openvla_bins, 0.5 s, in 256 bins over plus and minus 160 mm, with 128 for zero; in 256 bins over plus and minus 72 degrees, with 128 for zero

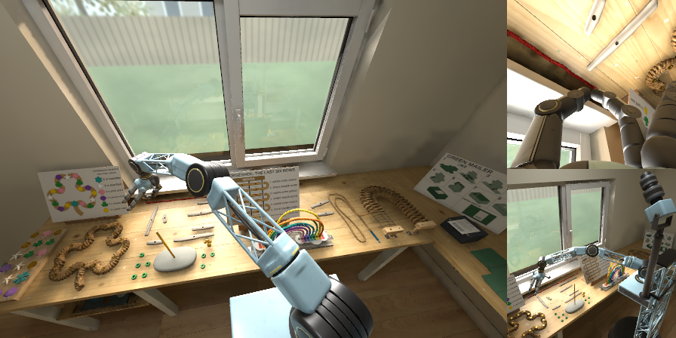R -615 157 1017, -25 68 69, -66 39 -64, 0, tips 0 -13 176, 30 125 157, 0 8 176, -30 125 157. Base. Camera 905, 0 -76 -65

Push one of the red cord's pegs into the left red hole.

127 135 157 142 126 144 0 128 128 128 128 128 128 128 128 128 128 128 128 128 128 128
